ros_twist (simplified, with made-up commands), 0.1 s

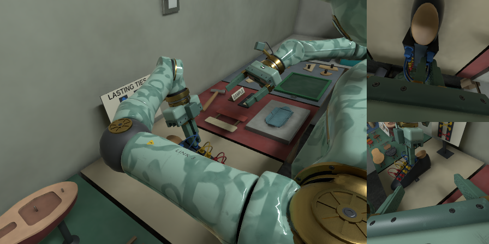R 440 -206 190, 41 75 -52, 87 -49 -2, 110. L 469 -9 114, -39 -2 -92, 3 -100 1, 10. Base. Camera 127 432 549, 55 -63 -55, -77 -64 -3

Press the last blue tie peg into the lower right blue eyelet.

right_twist: {linear: {x: 0.000, y: 0.000, z: 0.000}, angular: {x: 0.00, y: 0.00, z: 0.00}}
right_gripper: {position: 0.110}
left_twist: {linear: {x: 0.000, y: 0.000, z: 0.000}, angular: {x: 0.00, y: 0.00, z: 0.00}}
left_gripper: {position: 0.020}
cmd_vel: {linear: {x: 0.000, y: 0.000}, angular: {z: 0.00}}
